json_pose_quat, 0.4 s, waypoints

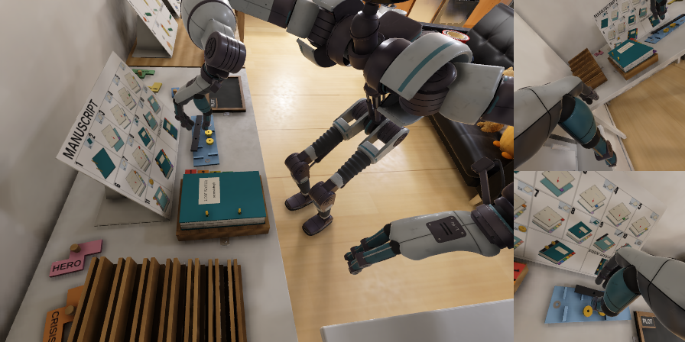R 648 -124 95, -7 8 -99, 76 -64 -11, 31, tips 21 33 153, 30 84 154, 6 84 155. L 475 479 156, 0 0 -100, -92 39 0, 119, tips 22 14 152, 30 -130 154, 6 -130 154. Base. Camera 820 481 614, -37 -52 -77, -86 50 8
{"right": {"position": [0.648, -0.124, 0.095], "rotation": [0.052, -0.906, -0.419, 0.015], "gripper": 0.031, "thumb": [0.021, 0.033, 0.153], "index": [0.030, 0.084, 0.154], "middle": [0.006, 0.084, 0.155]}, "left": {"position": [0.475, 0.479, 0.156], "rotation": [0.001, -0.553, 0.833, -0.001], "gripper": 0.119, "thumb": [0.022, 0.014, 0.152], "index": [0.030, -0.130, 0.154], "middle": [0.006, -0.130, 0.154]}, "base": [0.000, 0.000, 0.000]}

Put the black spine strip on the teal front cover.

{"right": {"position": [0.649, -0.153, 0.071], "rotation": [-0.001, -0.854, -0.520, -0.005]}, "left": {"position": [0.475, 0.479, 0.157], "rotation": [0.002, -0.553, 0.833, 0.000]}}
